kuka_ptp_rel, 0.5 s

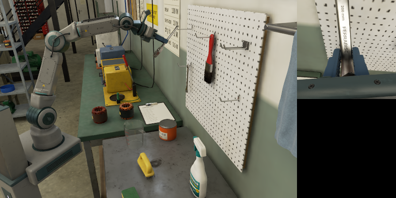R joints 1 22 -56 70 30 37 156, 573 -438 615, 62 -61 -50, -63 -76 14, 21. Torso joints 615. Camera -516 -1041 861, 76 50 -42, 53 -84 -5

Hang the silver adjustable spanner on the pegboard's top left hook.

PTP_REL {A1 0.16, A2 -0.51, A3 1.91, A4 4.26, A5 2.05, A6 -7.98, A7 -2.91}
GRIP(0.0)
